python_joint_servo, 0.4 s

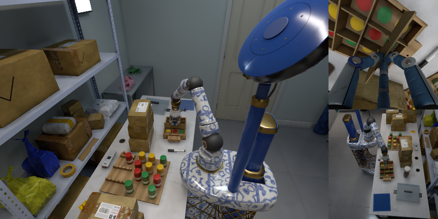R joints 57 37 1 101 1 41 -152, 336 -393 119, 3 0 -100, -9 100 0, 0, tips 0 -8 146, 4 5 145, -5 5 145. Torso joints 539. Base. Camera 145 749 1041, 20 -81 -56, -98 -21 -3
arm.servo_j([0.989, 0.645, 0.024, 1.761, 0.018, 0.717, -2.648])
arm.gripper.move(0.000)
arm.move_thumb(0.000, -0.008, 0.146)
arm.move_index(0.004, 0.005, 0.145)
arm.move_middle(-0.005, 0.005, 0.145)
torso.move(0.539)
base.move(0.000, 0.000, 0.000)

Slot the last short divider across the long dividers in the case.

arm.servo_j([1.013, 0.664, 0.039, 1.763, 0.033, 0.696, -2.671])
arm.gripper.move(0.052)
arm.move_thumb(0.000, 0.027, 0.117)
arm.move_index(-0.032, -0.019, 0.101)
arm.move_middle(0.032, -0.019, 0.101)
